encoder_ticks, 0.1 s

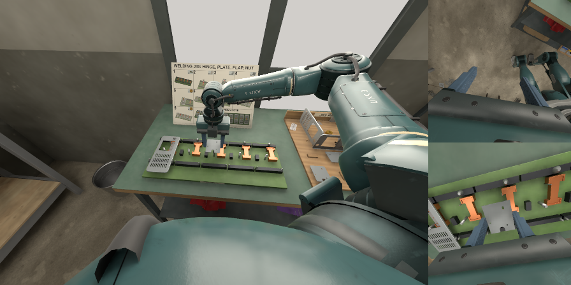R joints 97 45 -107 104 -88 77 88, 455 -197 82, 0 0 -100, -50 -87 0, 55. L joints 137 83 -121 131 -76 99 27, 309 331 210, 0 0 -100, -35 -94 0, 94. Torso joints 381. Base. Head -25 46. Camera 102 -34 491, 63 -30 -72, -43 -90 0
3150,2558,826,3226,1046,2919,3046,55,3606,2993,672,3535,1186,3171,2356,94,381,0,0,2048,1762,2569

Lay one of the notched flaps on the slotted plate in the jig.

3132,2440,849,3110,1065,2924,3048,49,3606,2994,672,3535,1186,3171,2355,94,381,0,0,2048,1762,2569
